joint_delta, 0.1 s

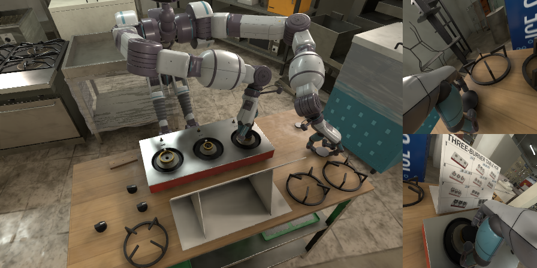R joints 133 0 -108 88 -102 100 -44, 715 166 103, 1 -1 -100, 64 -77 1, 29, tips 25 24 134, 25 92 135, 9 55 78. L joints 127 56 -116 87 54 -68 94, 854 492 6, 3 2 -100, -65 -76 -3, 32, tips 23 -22 138, 23 -95 141, 8 -54 86. Torso joints 402. Base. Camera 1336 -237 817, -68 22 -70, 33 94 -2

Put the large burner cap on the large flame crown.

R503500502498502502496505t499496505i499504505m500499505 L496498498497498503502485t502483497i503518496m500500497 B500500500
